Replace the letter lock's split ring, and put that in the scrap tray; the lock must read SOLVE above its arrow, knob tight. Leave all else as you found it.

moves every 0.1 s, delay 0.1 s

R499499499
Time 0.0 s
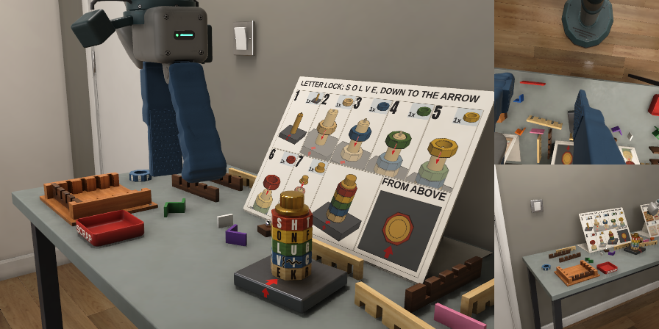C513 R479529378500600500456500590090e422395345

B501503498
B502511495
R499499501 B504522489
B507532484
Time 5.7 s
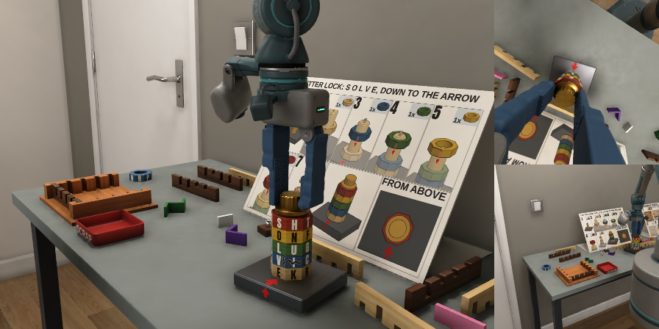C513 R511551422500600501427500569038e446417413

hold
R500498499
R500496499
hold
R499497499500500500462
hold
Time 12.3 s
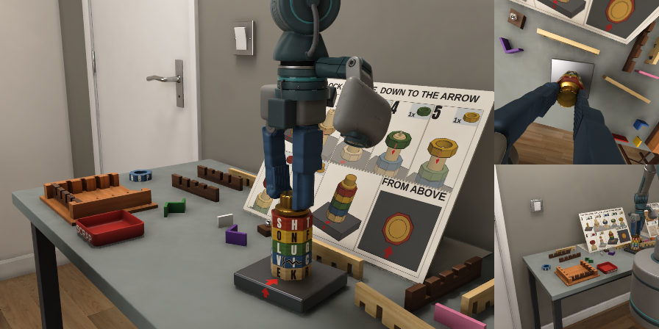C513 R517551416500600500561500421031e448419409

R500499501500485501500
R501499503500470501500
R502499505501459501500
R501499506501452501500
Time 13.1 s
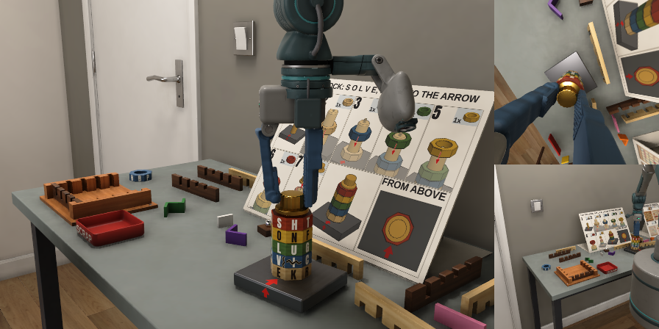C513 R518551420501600499600500506031e449420411

R495499506500449501500
R494499505500449501500
R493499504500449501500
R493499503500449502500
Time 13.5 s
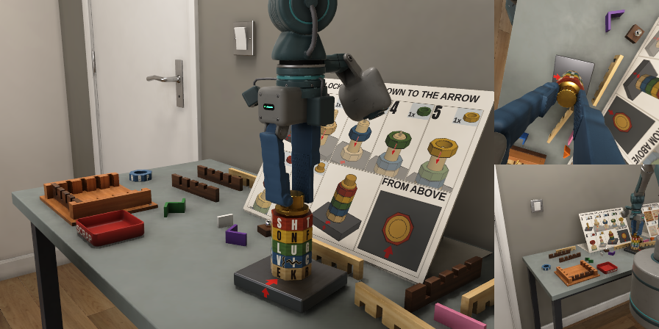C513 R517551422501600500567499574031e448419413

R492499502500449502500
R492499500499448501500
R492499499499448501500
R493498498499449501500
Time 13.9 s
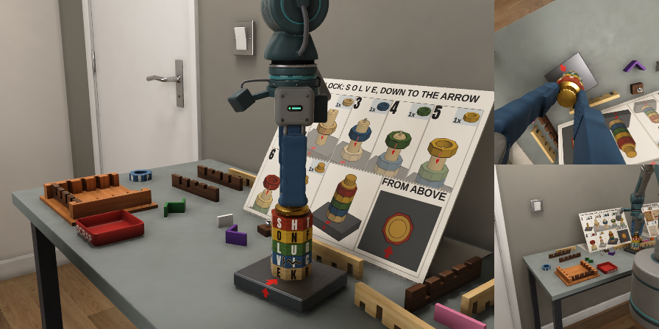C513 R514551423501600501495499600031e447418413

R493498496499449501500
R494498495499449500500
R495499495499449500500
R496499494499449500500
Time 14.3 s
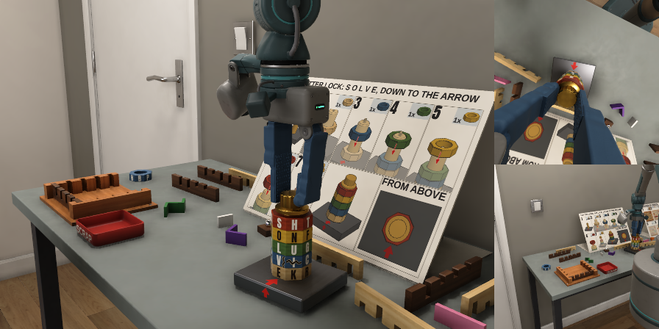C513 R511550422501600501427500568031e446417412

R497499493499449500500
R498499493499449500500
R500499493499449500500
R501499493499449500500
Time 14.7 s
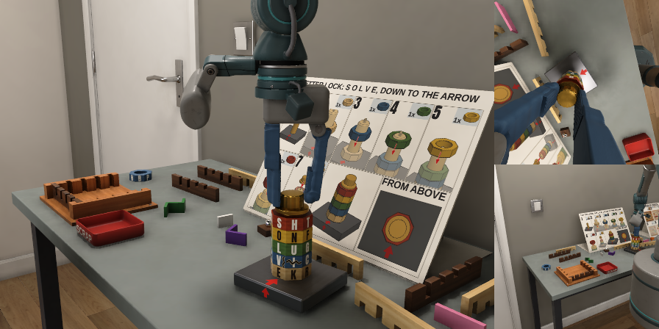C513 R510550419500600501400500497031e446416411

R502498494499448500500
R503498495499450500500
R503499496499456500500
R503499497499463500500
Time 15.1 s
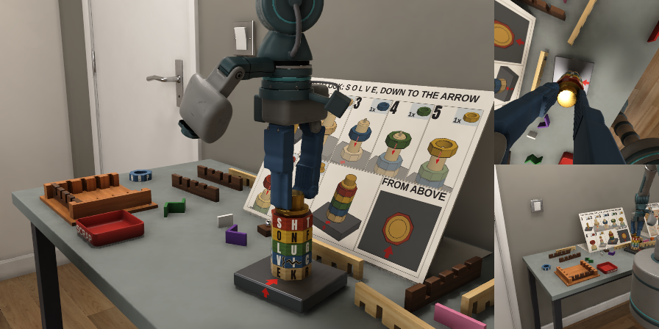C513 R512550416499600501430500428031e446417409

R501499499499478500500
R500499500
R499499500
hold
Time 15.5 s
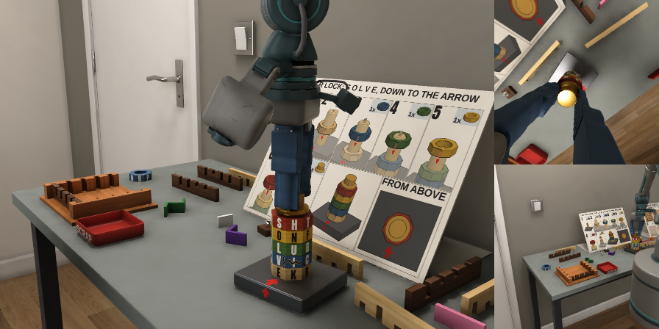C513 R513550416499600501459500409031e447417409

R499499500499500500515
R499499500499500500511
hold
hold
R498498500500503500500
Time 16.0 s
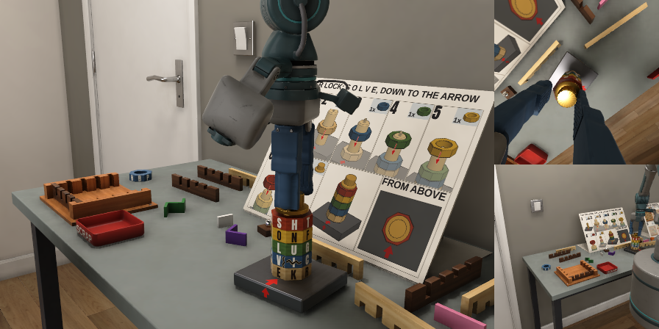C513 R513550416499600500459500409042e447417409

R496498500500515499500
R493498500500530499500
R493498503500541500500
R494498505500548500500
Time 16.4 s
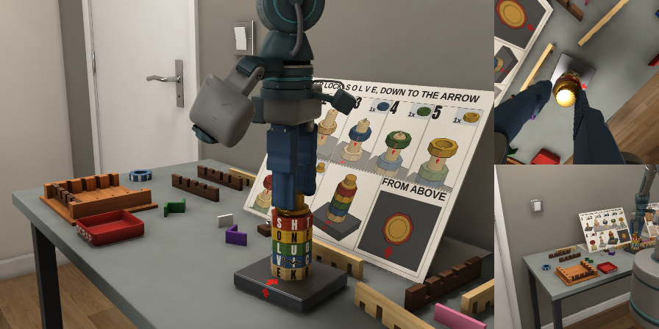C513 R511550416500600500439500420042e446416409

R495499507500551500500
R496499508500551500500
R498498509500551500500
R499498509500552500500
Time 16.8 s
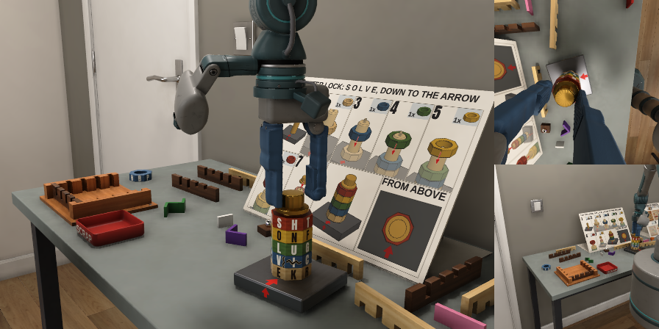C513 R510550418500600500402500483042e445416411

R501499508500552499500
R502499507500551499500
R504499507501551499500
R505499506501551500500
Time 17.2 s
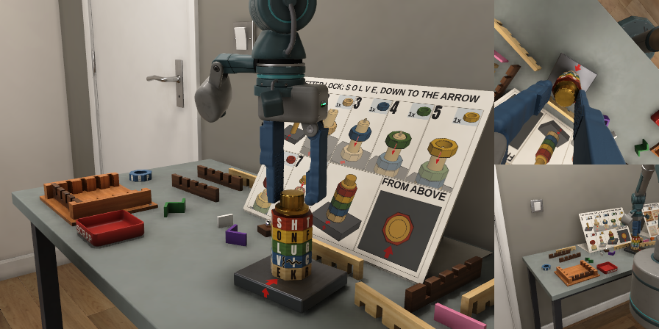C513 R510550422500600500418500557042e445416413

R506499504500551500500
R507499503500551499500
R507499502500551499500
R508498500500551499500
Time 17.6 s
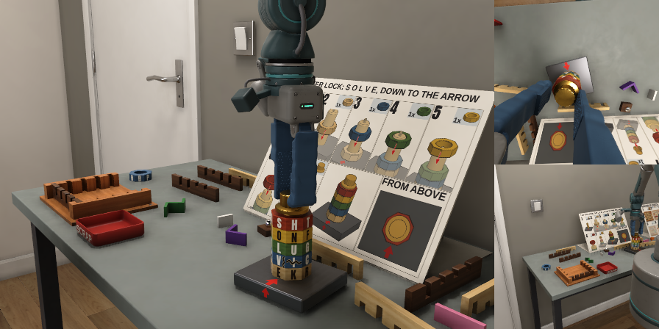C513 R513550424500600500481500598042e447418414

R507498498500551499500
R507499496500551499500
R506499494500551499500
R505499493500551499500
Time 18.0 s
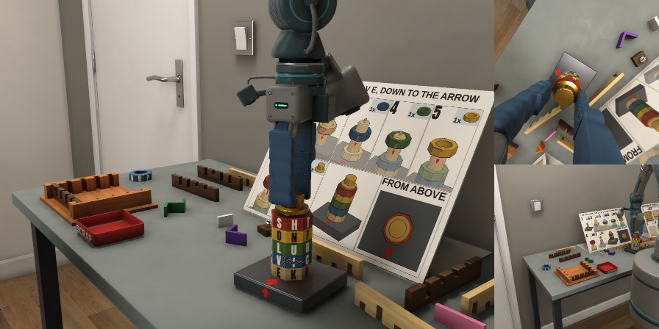C513 R517550423500600500555500583042e448420413

R503498493500551499500
R502499492500551500500
R500499492500551500500
R499499492499551499500
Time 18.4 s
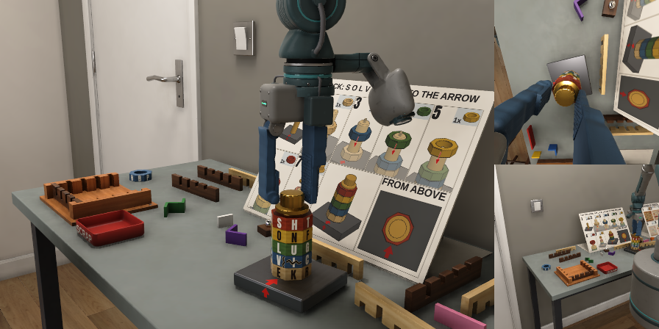C513 R519550420500600500598500521042e449421411

R497498492499551499500
R495498492500550500500
R494499495500545500500
R494500498499537500460
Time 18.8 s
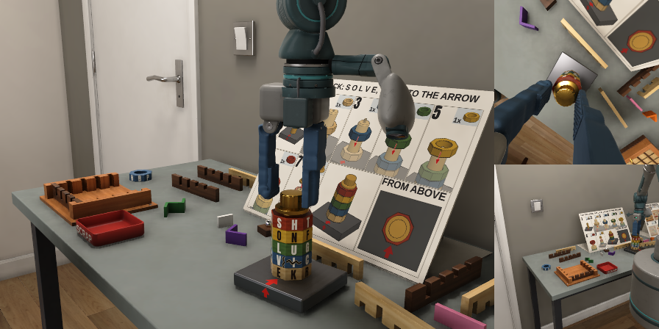C513 R518550417500600500585500447042e449420410

R495500500499521500460
R497499500500507500460
hold
hold
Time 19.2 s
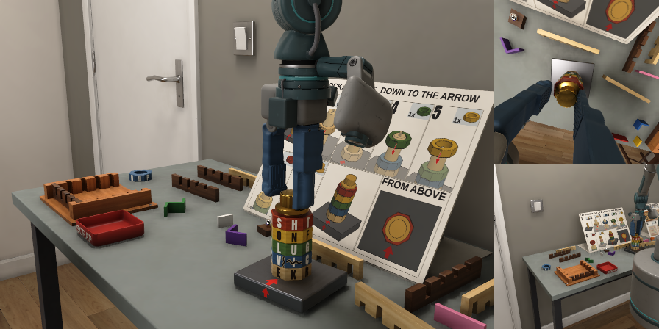C513 R517550416500600500561500421042e449419409

hold
R499499500500499500469
hold
R499499500500498500500
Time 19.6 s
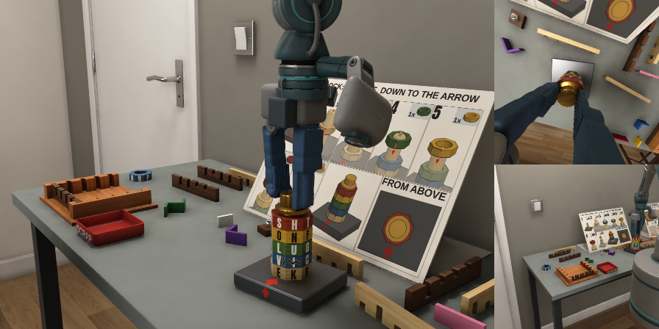C513 R517550416499600500561500421031e449419409

R501499502500485500500
R502499503500470500500
R502499505500459500500
R502499506500452500500
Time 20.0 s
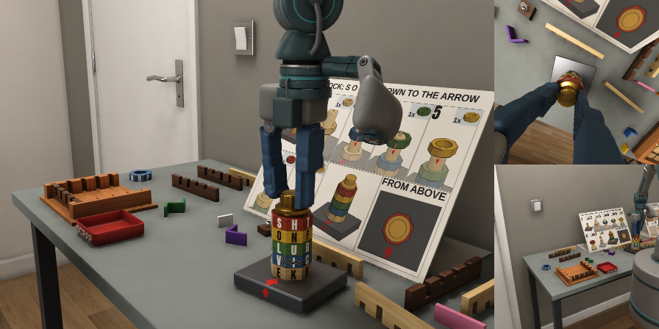C513 R517550417500600499578500437031e449420410

R501499507501449500500
R499499507501449501500
R498499507501449501500
R497499507500449501500
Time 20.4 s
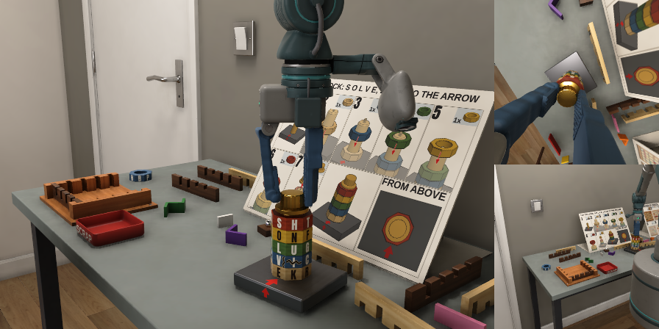C513 R518550419500600499600500507031e449420411

R495499506500449501500
R494499505500449501500
R493499504500449501500
R493499503500449502500
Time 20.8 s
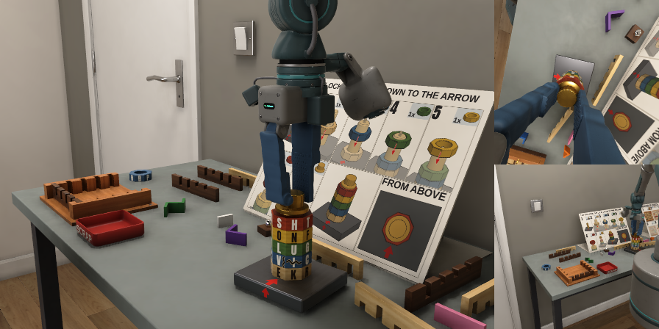C513 R517550422501600500567499575031e448419413

R492499502499449502500
R492499500499449501500
R492499499499449501500
R492499498499449501500
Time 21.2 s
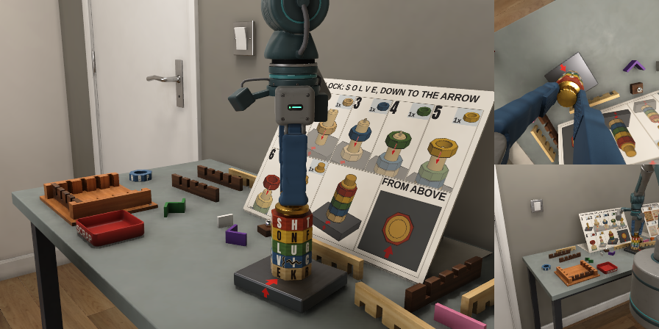C513 R514550423501600501495499600031e447418413

R493499496499449501500
R494499495499448501500
R495499494499448500500
R496499494499449500500
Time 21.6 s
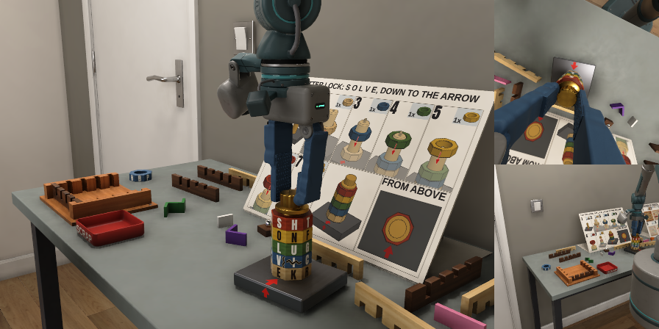C513 R512550422500600501427500568031e446417412

R497499493499449500500
R498499493499449500500
R500499493499449500500
R501499493499449500500
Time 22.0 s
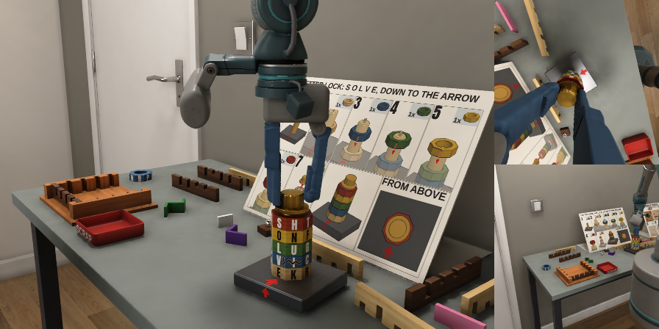C513 R510550419500600501400500497031e445416411

R502499494499449500500
R503499494499450500500
R504499496499455500500
R503499497499464500500
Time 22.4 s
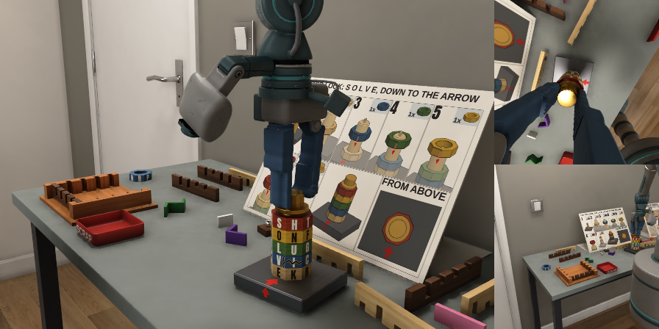C513 R512550417499600501430500428031e446417409

R502499498499479499500
hold
hold
R499499500500500500500
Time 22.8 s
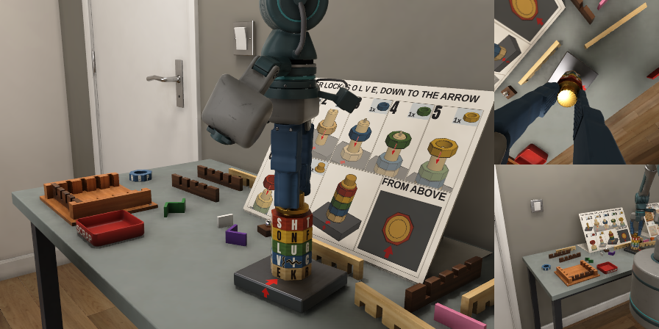C513 R513550416500600500459500409031e447417409

hold
hold
R499499500500500500514
R499499500500500500511
hold
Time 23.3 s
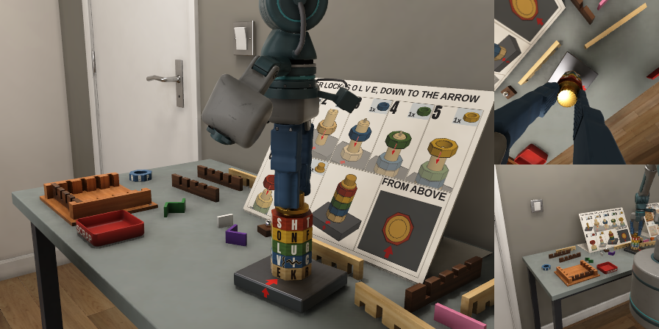C513 R513550416500600500459500409035e446417409

hold
R499499500500503500500
R496498500500515500500
R493498500500530500500
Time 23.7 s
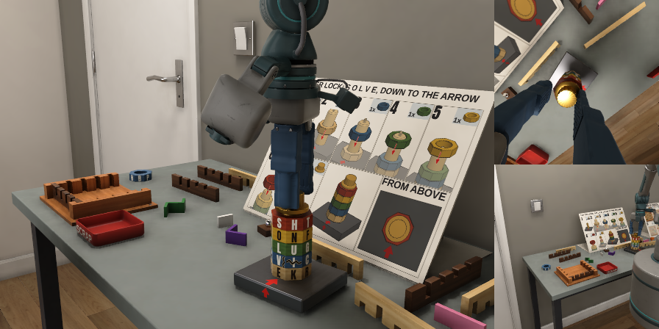C513 R513550416500600500455500411042e447417409

R492498502500542499500
R494498505500548499500
R495498508500550500500
R496499509500551500500
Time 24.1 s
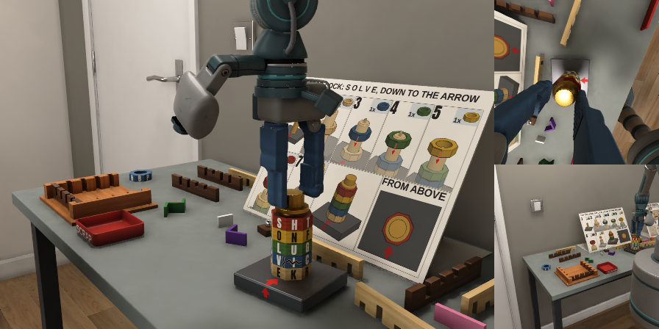C513 R510550417500600500411500455042e445416410

R498499509500552500500
R499499508500551500500
R501499508501551500500
R503499507501551499500
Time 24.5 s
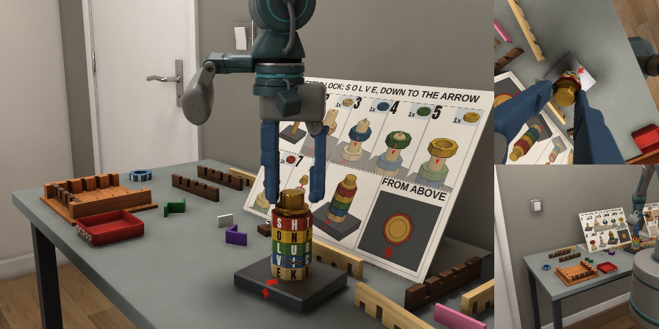C513 R510550421500600500405500531042e445416412

R504498507500551499500
R505498506500551500500
R506499505500551500500
R507499503500551499500
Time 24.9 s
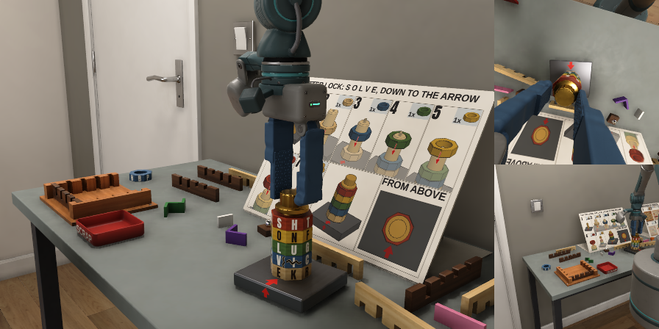C513 R512550424500600500454500589042e446417413

R507499501500551499500
R507498499500552499500
R507499497500552499500
R507499496500551499500
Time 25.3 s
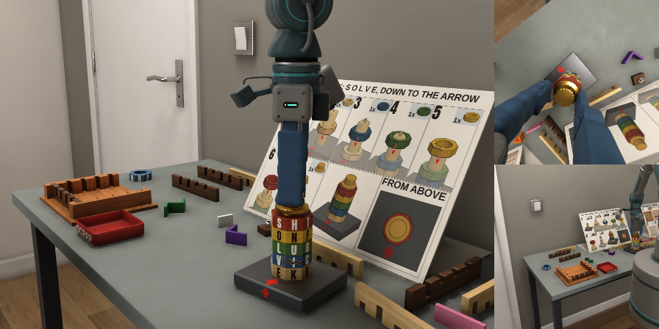C513 R516550424500600500530500596042e447419414

R506499495500551499500
R505499494500551499500
R504499493500551499500
R502498492500551499500
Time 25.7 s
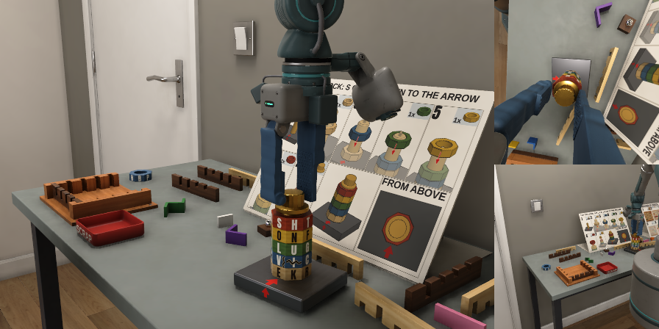C513 R519550422500600500588500548042e449420412

R500498492500551500500
R498499492499551500500
R497499492499551500500
R496499492499550499500
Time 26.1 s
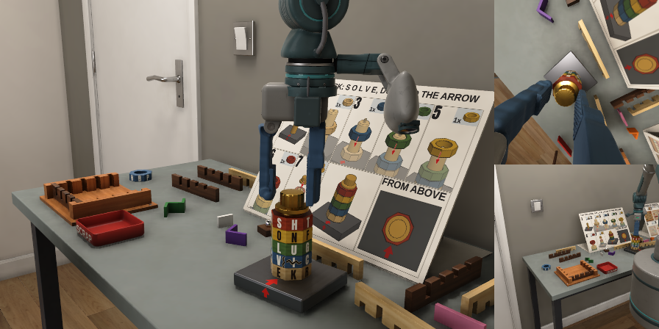C513 R519550418499600500596501472042e449421410

R494499495500545499500
R493499498500536500460
R495499499500521500460
R498499500499507500460
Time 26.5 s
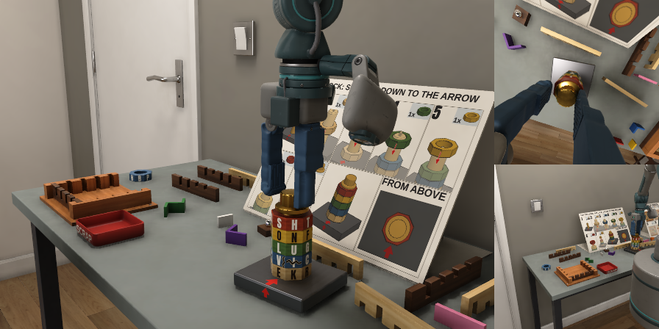C513 R517550416500600500563500422042e448419409

R499499500
R499499501500499500469
hold
R499499501500497500500
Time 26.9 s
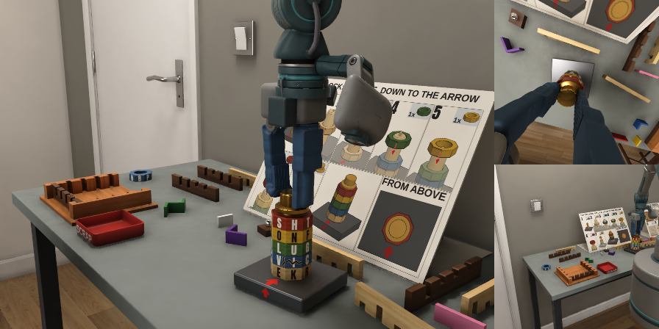C513 R517550416500600499561500421031e448419409

R501499502500485500500
R502499503501471500500
R502499505501459500500
R502499506501452500500
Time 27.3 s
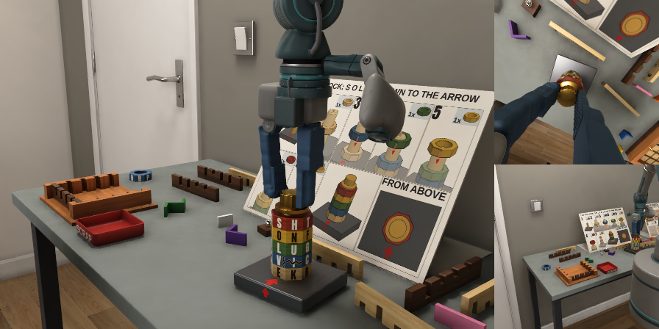C513 R517550417500600499582500443031e449420410

R501499507501449501500
R499499507501449501500
R498499507501449501500
R497499507500449501500
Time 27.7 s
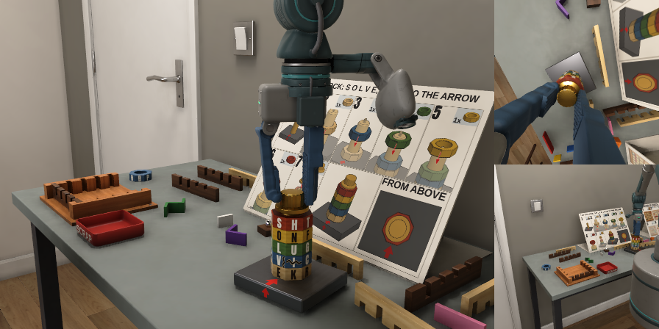C513 R518550420501600499599500516031e449420411

R495499506500449501500
R494499505500449502500
R493499504500449502500
R492499503500449502500
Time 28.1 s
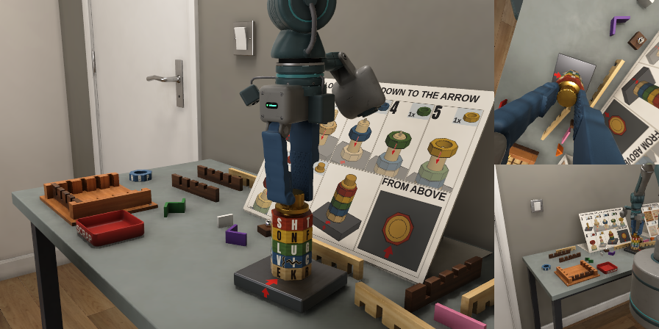C513 R517550422501600500559500581031e448419413

R492499502500449502500
R492499500500449502500
R492499499499449501500
R492499498499449501500
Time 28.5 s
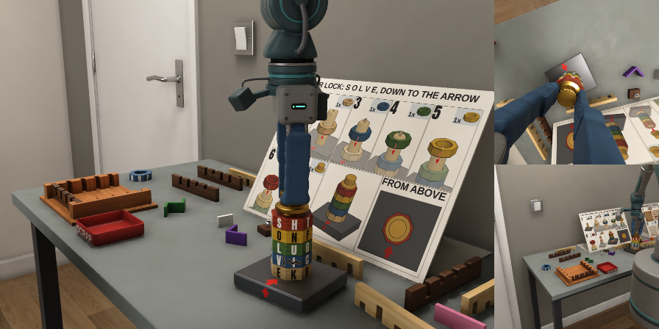C513 R514550423501600501486499599031e447418413

R493499496499448501500
R493499495499448501500
R495499494499449501500
R496499493499449500500
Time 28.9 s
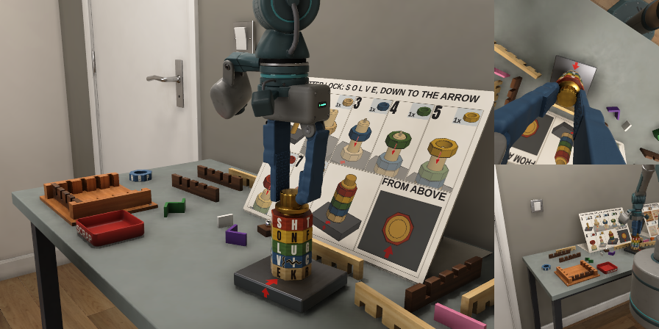C513 R511550422500600501420500560031e446416412

R497499493499449500500
R498499493499449500500
R500499493499449500500
R501499493499449500500
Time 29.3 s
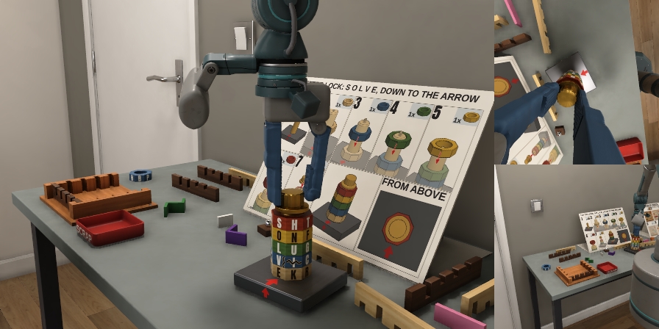C513 R510550419500600502401500487031e445416411

R503499493499449500500
R503499494499450500500
R504499496499455499500
R504499497499463499500
